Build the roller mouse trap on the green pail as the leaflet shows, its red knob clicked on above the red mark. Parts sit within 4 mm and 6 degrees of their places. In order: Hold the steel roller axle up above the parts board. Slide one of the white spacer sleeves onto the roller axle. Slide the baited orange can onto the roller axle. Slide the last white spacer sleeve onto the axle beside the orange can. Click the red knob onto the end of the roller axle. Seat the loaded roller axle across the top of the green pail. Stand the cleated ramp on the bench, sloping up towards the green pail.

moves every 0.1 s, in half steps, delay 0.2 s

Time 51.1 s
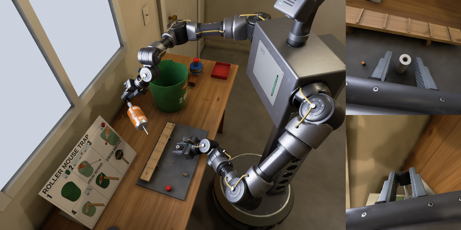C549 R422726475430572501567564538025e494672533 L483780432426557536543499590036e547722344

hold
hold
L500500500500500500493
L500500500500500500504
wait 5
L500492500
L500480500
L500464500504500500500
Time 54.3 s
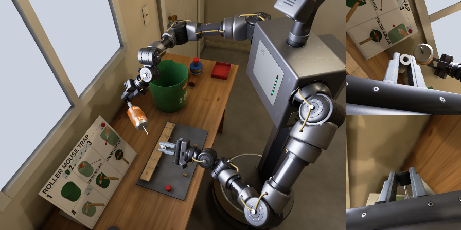C549 R422726475430572501567564538025e494672533 L467734406407505535517418555017e560720326

L475478483537484505500
L475482492537486505500e492522538
L476484496537486505500
L476488505535486504500
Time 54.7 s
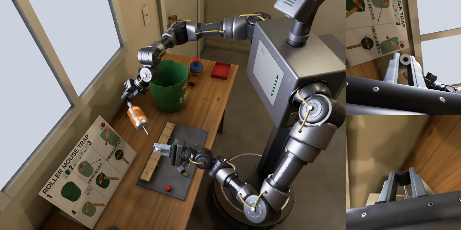C549 R422726475430572501567564538025e494672533 L461728401403493524515406530017e561726332

L481492509532486503500
L486494512525490502500
L492496509516494503500
L496498505508496501500
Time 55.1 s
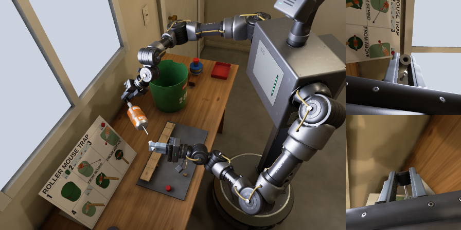C549 R422726475430572501567564538025e494672533 L457727402402487514515402512017e559730340

hold
hold
hold
L501498503
